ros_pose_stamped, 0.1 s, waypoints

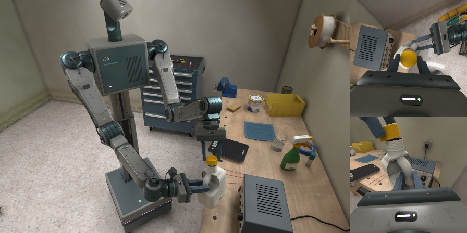R 814 68 1080, 32 93 -15, 94 -31 12, 23. L 779 119 1179, 41 -20 -89, -59 -80 -9, 46. Camera 1218 -299 1768, -72 41 -55, 50 87 0
right_pose: {position: {x: 0.8138, y: 0.0684, z: 1.0802}, orientation: {x: -0.590, y: -0.476, z: -0.552, w: 0.346}}
right_gripper: {position: 0.0227}
left_pose: {position: {x: 0.7785, y: 0.1186, z: 1.1795}, orientation: {x: 0.919, y: -0.315, z: 0.234, w: 0.030}}
left_gripper: {position: 0.0461}

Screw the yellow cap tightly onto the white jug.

right_pose: {position: {x: 0.8136, y: 0.0690, z: 1.0802}, orientation: {x: -0.589, y: -0.476, z: -0.553, w: 0.347}}
right_gripper: {position: 0.0161}
left_pose: {position: {x: 0.7879, y: 0.1109, z: 1.1795}, orientation: {x: 0.922, y: -0.317, z: 0.222, w: 0.024}}
left_gripper: {position: 0.0397}
